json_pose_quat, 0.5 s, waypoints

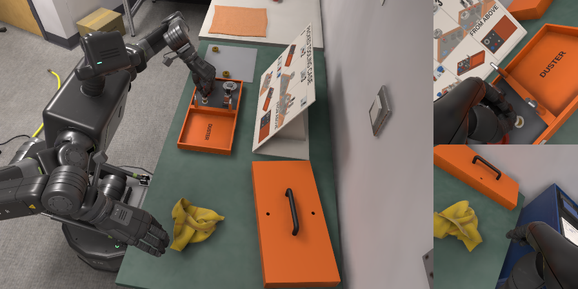R 388 -405 150, 0 0 -100, 100 0 0, 96, tips 15 -12 123, 21 106 124, 4 106 125, -13 107 122, -28 104 102. L 418 213 62, 1 0 -100, -97 26 -1, 0, tips 15 -41 123, 23 -49 125, 6 -49 124, -10 -40 61, -21 -40 55. Base. Camera 614 -693 862, -10 64 -77, 99 16 0
{"right": {"position": [0.388, -0.405, 0.150], "rotation": [0.001, -0.707, -0.707, 0.000], "gripper": 0.096, "thumb": [0.015, -0.012, 0.123], "index": [0.021, 0.106, 0.124], "middle": [0.004, 0.106, 0.125], "ring": [-0.013, 0.107, 0.122], "little": [-0.028, 0.104, 0.102]}, "left": {"position": [0.418, 0.213, 0.062], "rotation": [0.001, -0.608, 0.794, -0.004], "gripper": 0.000, "thumb": [0.015, -0.041, 0.123], "index": [0.023, -0.049, 0.125], "middle": [0.006, -0.049, 0.124], "ring": [-0.010, -0.040, 0.061], "little": [-0.021, -0.040, 0.055]}, "base": [0.000, 0.000, 0.000]}

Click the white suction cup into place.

{"right": {"position": [0.389, -0.404, 0.149]}, "left": {"position": [0.417, 0.226, 0.070], "rotation": [-0.001, -0.607, 0.794, 0.001], "thumb": [0.016, -0.047, 0.121], "index": [0.023, -0.046, 0.124], "middle": [0.005, -0.046, 0.123], "ring": [-0.010, -0.041, 0.061]}}
